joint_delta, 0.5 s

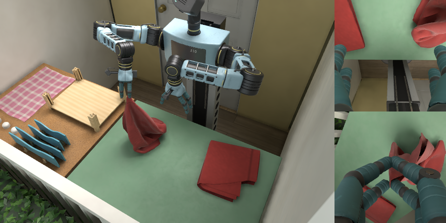R joints 114 50 -91 116 -85 88 30, 469 -150 381, 33 7 -94, -75 -58 -31, 0, tips 19 -3 131, 19 6 132, -19 7 130, -19 -8 130. L joints 111 35 -88 108 -69 98 -15, 402 87 371, 0 0 -100, 0 -100 0, 112, tips 19 66 131, 19 -66 131, -19 -66 131, -19 66 131. Torso joints 745. Base. Camera 1150 541 1282, -56 -38 -74, -51 86 -6

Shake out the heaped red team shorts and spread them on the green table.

R512506513507505504512500t500524484i500463473m500469478r500531478 L500500500501500500500500 B500500500
